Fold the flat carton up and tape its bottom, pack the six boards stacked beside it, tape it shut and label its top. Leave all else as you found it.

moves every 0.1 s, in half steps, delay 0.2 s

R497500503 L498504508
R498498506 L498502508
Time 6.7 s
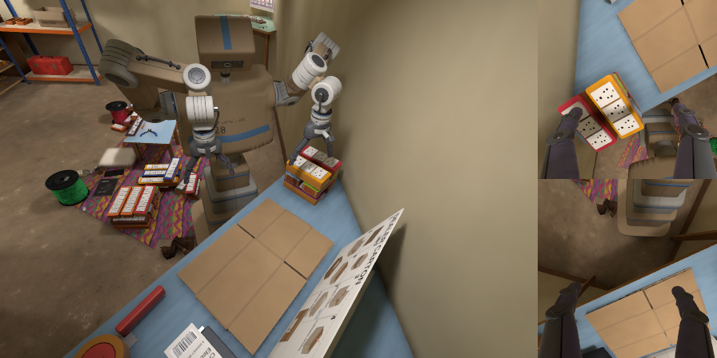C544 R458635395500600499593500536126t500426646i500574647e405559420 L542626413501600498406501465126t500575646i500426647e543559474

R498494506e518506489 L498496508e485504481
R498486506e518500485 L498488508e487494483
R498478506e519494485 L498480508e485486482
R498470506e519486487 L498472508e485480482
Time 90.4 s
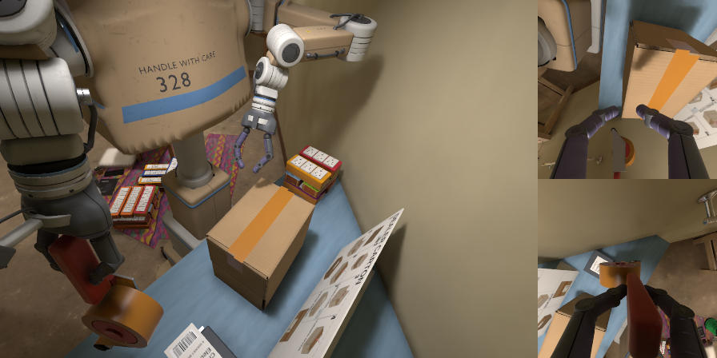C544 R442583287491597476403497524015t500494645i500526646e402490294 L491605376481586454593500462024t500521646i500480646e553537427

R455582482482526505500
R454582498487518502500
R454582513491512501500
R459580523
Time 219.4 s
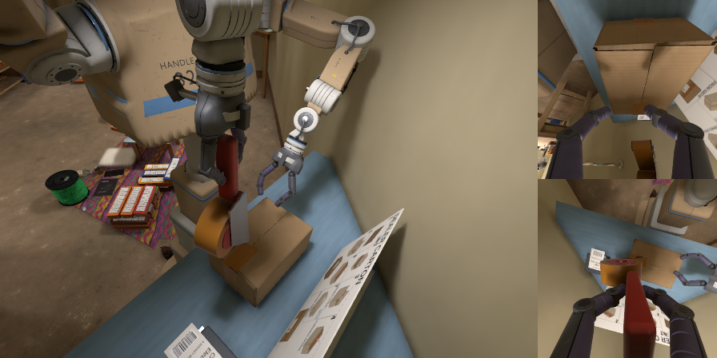C544 R483567326496600496544505589015t500493645i500525645e434482314 L507629370463581455577500437046t500532646i500469646e558541441

hold
hold
B500500501
B500504511
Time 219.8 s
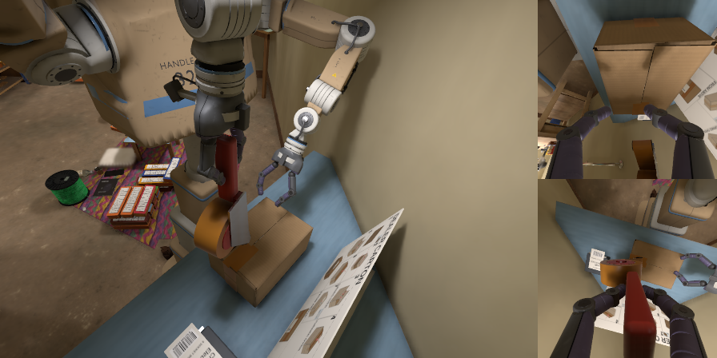C544 R482567326496600496545505589015t500493645i500525645e434482314 L507629370463581455577500437046t500532646i500469646e558541441

B499512527
B498519544
B498523555
B498524559
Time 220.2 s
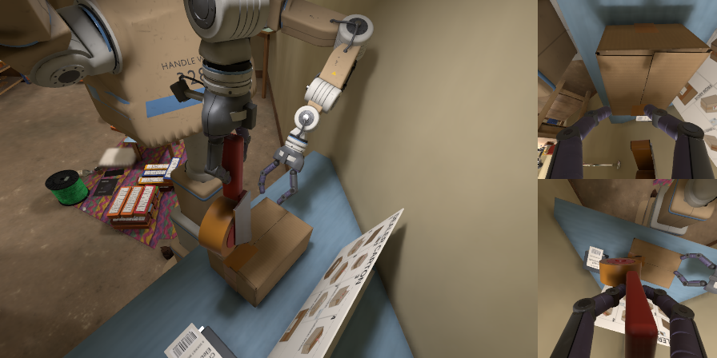C544 R486567328496600496541505591015t500493645i500525645e439482315 L509629373465581454580500440046t500532646i500469646e559541447

B498523554
B498519545
B499511527
hold
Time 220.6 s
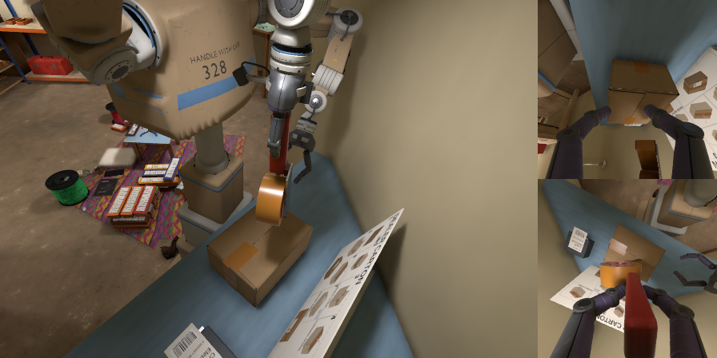C544 R508567347497600495525506597015t500493645i500525645e462482324 L522629395473581448589500454046t500532646i500469646e557541475

hold
Rt500527482
hold
hold
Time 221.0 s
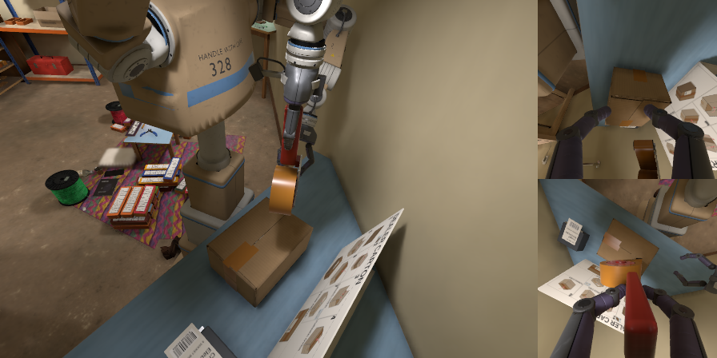C544 R512567352497600495520505598015t500493645i500525645e467482327 L524629400475581447591500458046t500532646i500469646e556541482

R503494509500490500500 L493498502498496499500t500497500i500503500
R509496511500478500500 L485500493496490501500t500489500i500512500
R517500514501460498500 L474502483493482502500t500489500
R524500516503444499500 L466504476491474501500t500489500i500512500
